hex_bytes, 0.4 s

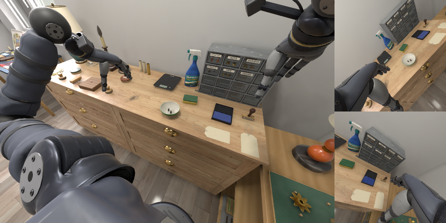R 271 181 289, 0 100 0, 63 0 78, 96, tips 15 -12 123, 21 106 124, 4 106 125, -13 107 122, -28 104 102. L -199 252 416, 0 100 0, -63 0 -78, 96, tips 15 12 123, 21 -106 124, 4 -106 125, -13 -107 122, -28 -104 102. Base. Camera 613, 0 71 71, 100 0 0

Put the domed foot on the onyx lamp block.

7F580380380080080000080080080080080080080080080080080080080080080080A7FC80580080080000080080080080080080080080080080080080080080080080180065C
